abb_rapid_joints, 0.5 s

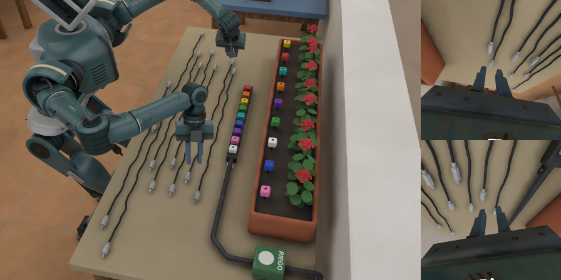R joints 102 42 -98 93 -98 104 -63, 510 -280 82, 6 -37 -93, 93 35 -8, 22. L joints 115 35 -118 84 -89 99 -48, 526 304 100, 0 46 -89, -100 1 0, 22. Torso joints 251. Base. Camera 735 -1097 1000, -15 70 -70, 98 21 0
T_ROB_R: MoveAbsJ [101.8,41.7,-97.9,92.6,-98.2,103.9,-63.4], vmax, fine, tool0;
T_ROB_R: g_MoveTo 22.4;
T_ROB_L: MoveAbsJ [115.0,35.2,-117.9,84.1,-88.6,98.7,-48.1], vmax, fine, tool0;
T_ROB_L: g_MoveTo 21.9;
Set_torso [251.3];
Set_base [0.0,0.0,0.0];

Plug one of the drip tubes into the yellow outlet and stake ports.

T_ROB_R: MoveAbsJ [99.3,42.3,-101.0,81.7,-104.3,103.4,-54.9], vmax, fine, tool0;
T_ROB_L: MoveAbsJ [111.0,34.1,-118.6,82.2,-90.5,95.4,-47.5], vmax, fine, tool0;
Set_base [-0.1,-0.1,0.0];
